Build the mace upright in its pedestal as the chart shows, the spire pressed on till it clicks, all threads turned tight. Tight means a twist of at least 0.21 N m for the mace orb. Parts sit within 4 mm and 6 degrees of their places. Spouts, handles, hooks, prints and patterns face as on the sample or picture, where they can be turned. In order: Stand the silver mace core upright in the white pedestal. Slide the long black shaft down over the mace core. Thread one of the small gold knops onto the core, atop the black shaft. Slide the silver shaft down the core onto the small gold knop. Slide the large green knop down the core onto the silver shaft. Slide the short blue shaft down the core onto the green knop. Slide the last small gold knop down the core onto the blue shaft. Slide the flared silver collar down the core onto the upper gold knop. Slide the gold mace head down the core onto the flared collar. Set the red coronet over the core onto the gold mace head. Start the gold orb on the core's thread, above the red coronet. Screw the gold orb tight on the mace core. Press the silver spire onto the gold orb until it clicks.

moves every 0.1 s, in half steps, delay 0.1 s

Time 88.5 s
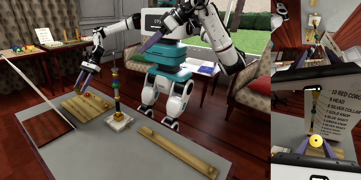C529 R417605444458572445420500560056e432542553 L510541415434569528461500408079e601553399

R551402482500484500500
R549402481500484500500
R551402482500484500500
R551400482498486500500
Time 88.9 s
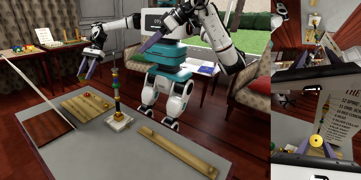C529 R428584440465573441414500551056e430534552 L510541415434569528461500408079e601553399

R551402482498486500500
R549402481500484500500
R551402482500484500500
R551402482500484498500
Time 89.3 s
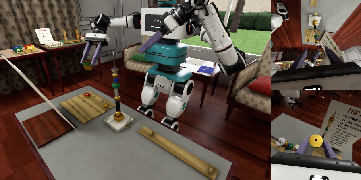C529 R437565436471572437409500542056e430525547 L510541415434569528461500408079e601553399

R551402484500484500500
R558410480500486500500e509448463
R570422477498488500500
R582448472498490500500
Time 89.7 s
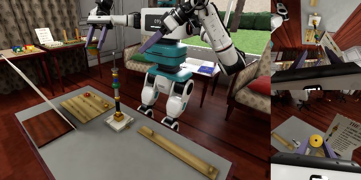C529 R450542432479573435405500530056e431515540 L510541415434569528461500408079e601553399

R592480468
R586500472
R566506479
R539504487
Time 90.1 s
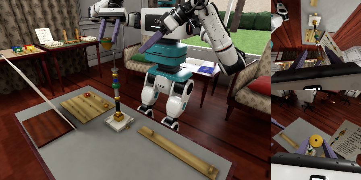C529 R469536426482573434403500526056e435509526 L510541415434569528461500408079e601553399

hold
hold
hold
hold
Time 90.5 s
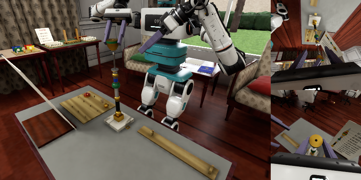C529 R474536424482572433403500526056e437508522 L510541415434569528461500408079e601553399

hold
R500508500
R500518500
R500524502
R500528502
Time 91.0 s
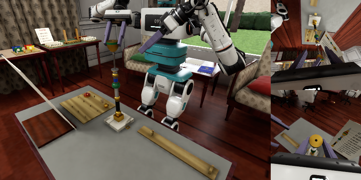C529 R474538424482572433403500526056e437509522 L510541415434569528461500408079e601553399

R500542500
R500560500
R500572500
R500570500
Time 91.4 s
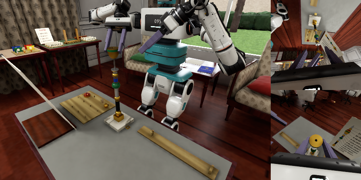C529 R474548424482572433403500526056e436514523 L510541415434569528461500408079e601553399

R502552502
R502532502
R500514500
R500504500
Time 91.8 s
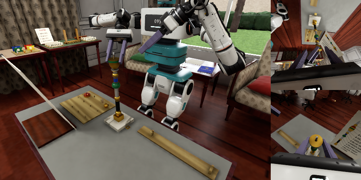C529 R474559424482572433403500526056e435521524 L510541415434569528461500408079e601553399

hold
hold
R500500500500500500518
hold
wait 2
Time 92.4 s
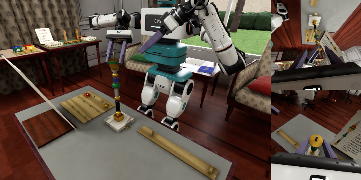C529 R474560424482572433403500526056e435521524 L510541415434569528461500408079e601553399

hold
hold
R503500510
R506498528
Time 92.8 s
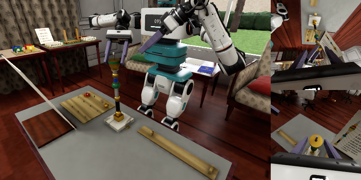C529 R474560424482572433403500526074e435521524 L510541415434569528461500408079e601553399

R508498553
R507500579502502500500
R486518583502506500500
R455546567502510500500
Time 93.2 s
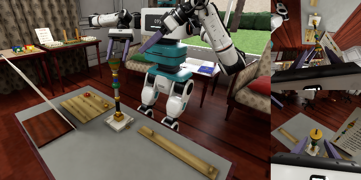C529 R475560435482572433403500526074e433521530 L510541415434569528461500408079e601553399

R434566554502512498500
R429572547502512498500
R429572547502512500500
R430570549502514500500
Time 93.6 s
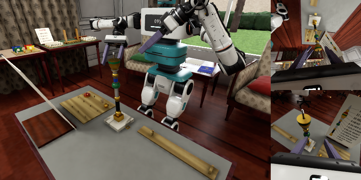C529 R463572448477573436406501534074e430527548 L510541415434569528461500408079e601553399

R432570553502514498500
R434568556502514498500
R436568556502514500500
R438570558502512500500
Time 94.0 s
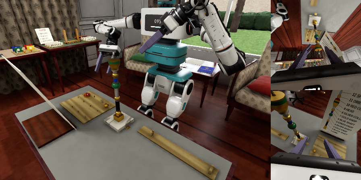C529 R450585458472574439409501542074e431532566 L510541415434569528461500408079e601553399

R440568560502512500500
R439568564502514500500
R442568562502514500500
R442570562502514500500
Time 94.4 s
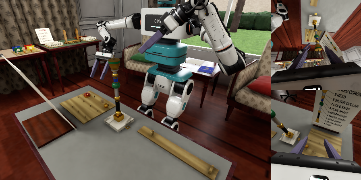C529 R435602472466575443414500552074e436534580 L510541415434569528461500408079e601553399

R442568562500514498500
R441568564502512498500
R441568564502512500500
R441568564502514500500
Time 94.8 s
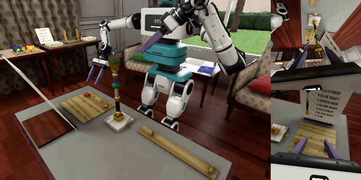C529 R424615484462576447419501559074e440534589 L510541415434569528461500408079e601553399

R444568562502514500500
R444570558502512500500
R455564543500510500500e497508492
R473554520e493516481
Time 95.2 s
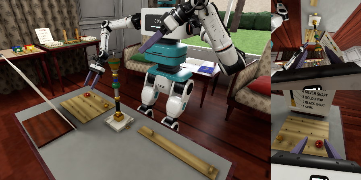C529 R410632500457576452426500567074e441535591 L510541415434569528461500408079e601553399

R486534503500502500500
hold
hold
hold
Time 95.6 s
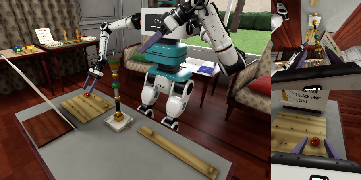C529 R406641502456576453428500569074e440538589 L510541415434569528461500408079e601553399

R500500500
R496510498
R492526493
R493536491
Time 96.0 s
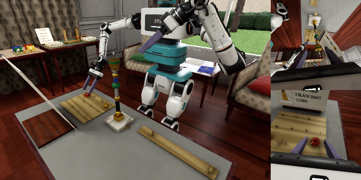C529 R405642502456576453428500569074e440538588 L510541415434569528461500408079e601553399

R493538491
R494528494
hold
R500502498
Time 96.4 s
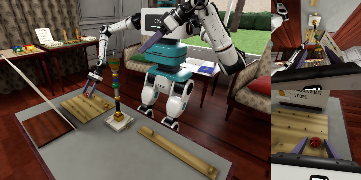C529 R404649500456577453428500569074e440543584 L510541415434569528461500408079e601553399

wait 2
R500500500500500500460
R500500500500500500460
R500500500500500500460
hold
R500500500500500500460
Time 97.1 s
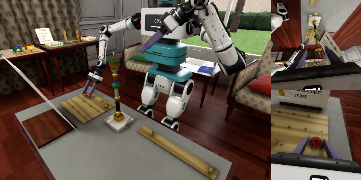C529 R404649500456577453428500569057e440544584 L510541415434569528461500408079e601553399

R500500500500500500460
R500500500500500500490
R500500500500500500490
R500488500500500500490
R500468500
R502440496
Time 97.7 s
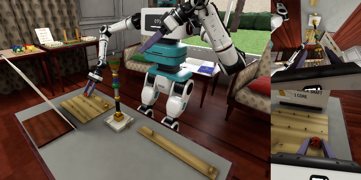C529 R404648500456577453428500569050e440543584 L510541415434569528461500408079e601553399

R511412489500498500500
R524400474500494500500
R537402460500490500500
R544408451500488500500
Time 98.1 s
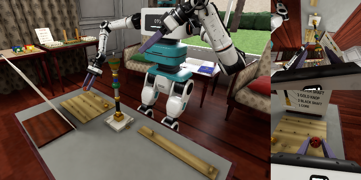C529 R407631497457577453426500568050e440535589 L510541415434569528461500408079e601553399

R548412445500486500500
R550414443500486500500
R550412443500486500500
R550414443500486500500
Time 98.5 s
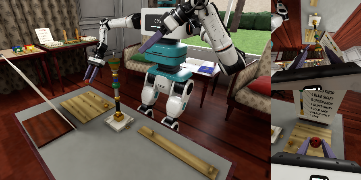C529 R417612486461577449420500560050e440531590 L510541415434569528461500408079e601553399

R550414443498488500500
R550414443498488500500
R550414443500486500500
R552414443500486500500e477476450
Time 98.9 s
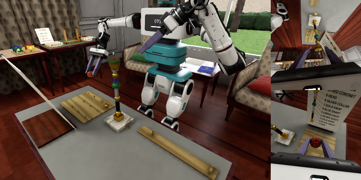C529 R428593474466577445415500552050e436529584 L510541415434569528461500408079e601553399

R552412445498486500500
R550412445498488500500
R550414443500488500500
R550414443500486500500
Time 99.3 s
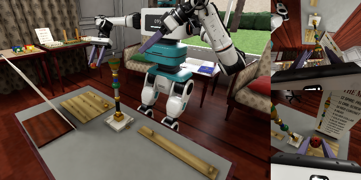C529 R439574462472577442410500543050e432523572 L510541415434569528461500408079e601553399

R550414443500486500500
R550414445498486500500
R552412445498486500500
R554418442498488500500
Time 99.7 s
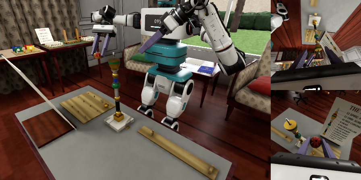C529 R450555450478577440406500534050e430516556 L510541415434569528461500408079e601553399

R559430436500490500500
R565454428500492500500e518460411
R570482423e525472405
R563500430498498500500e528482416
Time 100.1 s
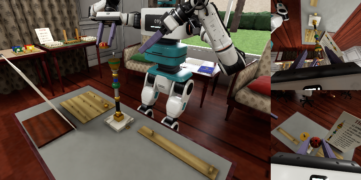C529 R461541438483577439404500527050e433507537 L510541415434570528461500408079e601553399

R548506447
R528504470
R511502489
R502500498
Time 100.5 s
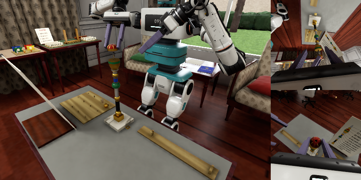C529 R474541424483577438403500526050e438504523 L510541414434569528461500408079e601553399

hold
hold
hold
R500510500
R500522500
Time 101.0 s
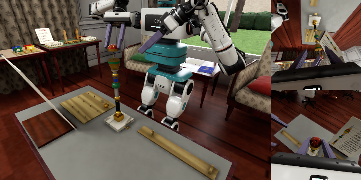C529 R474542424484577438403500525050e438504522 L510541415434569528461500408079e601553399

R498534500
R498540500
R500540500
R502536500
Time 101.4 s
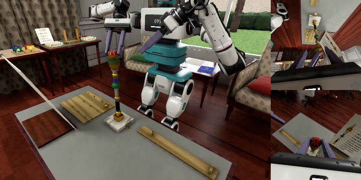C529 R474548424484577438403500525050e437508523 L510541415434569528461500408079e601553399

R500522502
hold
hold
hold
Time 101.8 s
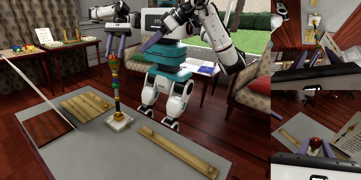C529 R474553424484577438403500525050e436510523 L510541415434569528461500408079e601553399

R500500500500500500516
hold
hold
hold
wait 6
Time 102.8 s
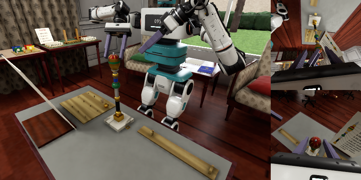C529 R474553424484577438403500525066e436510523 L510541415434569528461500408079e601553399

R502500502
R505498518
R509496541
R511506567504502498500
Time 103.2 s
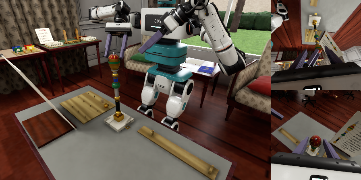C529 R474553427484577438403500525066e436510524 L510541414434569528461500408079e601553399

R506524583508504497500
R491558570514506495500
R473592546521510491500
R464606532525510490500
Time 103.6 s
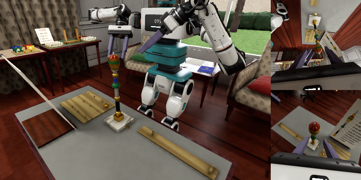C529 R474561442484581444404501529066e433512532 L510541415434569528461500408079e601553399

R464608530525510490500
R464606530523512490500
R464604530523512490500e497532510
R464604530523510490500
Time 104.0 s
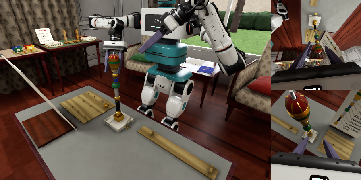C529 R466585448487591461407503537066e431522535 L510541415434569528461500408079e601553399

R464604530523510490500
R464604530525512490500
R466602528525512492500
R466602528523510492500
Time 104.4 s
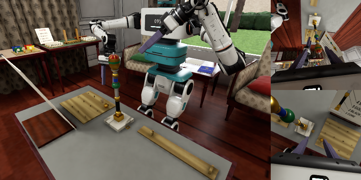C529 R458608455492597479411503545066e432530536 L510541415434569528461500408079e601553399

R466602530521510491500
R468602530521510491500
R470596524519510491500
R481576515512506495500
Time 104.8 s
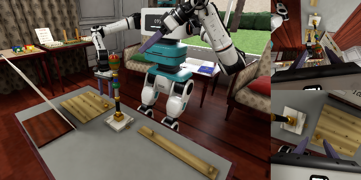C529 R451630461498600496415501552066e434539533 L510541415434569528461500408079e601553399

R491554507506502498500e509518487
R498528502
hold
hold
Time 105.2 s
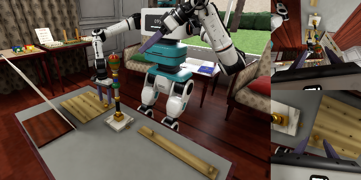C529 R449640462500600501416500554066e436544530 L510541415434569528461500408079e601553399

hold
hold
R500510500
R498522500
R500534500
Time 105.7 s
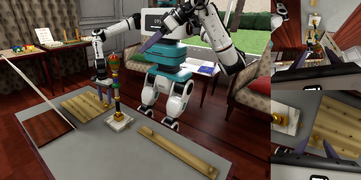C529 R449641462500600500416500554066e436544530 L510541415434569528461500408079e601553399

R498538500
R498536500500502500500
R500526500
R502514500
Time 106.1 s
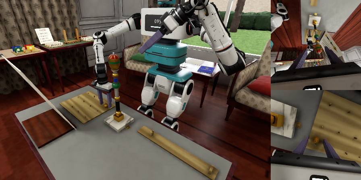C529 R449648462500600501416500554066e438548529 L510541415434569528461500408079e601553399

R500504500
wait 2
R500500500500500500460
R500500500500500500460
R500500500500500500460
hold
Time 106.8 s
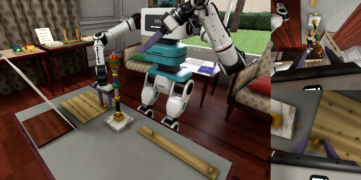C529 R449650462500600500416500554066e438549529 L510541415434569528461500408079e601553399

R500500500500500500460
R500500500500500500460
hold
hold
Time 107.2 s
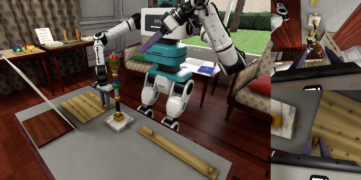C529 R449650462500600500416500554030e438549529 L510541415434569528461500408079e601553399

R500488500
R500470500
R500442498
R504416496500498500500
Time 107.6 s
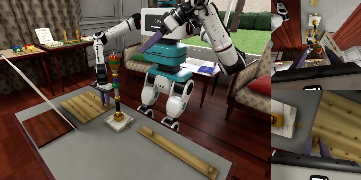C529 R449648462500600500416500554029e438548529 L510541415434569528461500408079e601553399

R507398490500494500500
R511394485500492500500e488446495
R513394481502492500500e493446485
R516396477502492498500e497452482
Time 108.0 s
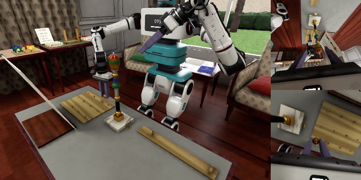C529 R450630461500600499415500552029e434538531 L510541415434569528461500408079e601553399

R518396475502490498500e499454482
R516396475500490500500e501454480
R518396477500490500500e503454480
R518396477500490500500e506452476
